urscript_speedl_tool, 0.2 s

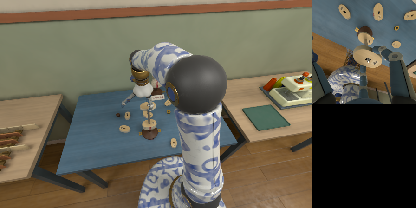R -55 514 441, 3 100 -1, 99 -2 17, 105, tips 0 -111 127, 31 14 149, -32 15 149. Base. Camera 803, 0 76 66, 100 0 0

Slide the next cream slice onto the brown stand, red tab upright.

speedl(in_tool([0.000, -0.004, 0.071, -0.41, 0.01, 0.01]), a=5)
rq_move(94)
set_thumb([0.000, 0.000, 0.000])
set_index([0.000, 0.000, 0.000])
set_middle([0.000, 0.000, 0.000])
set_base([0.000, 0.000, 0.00])
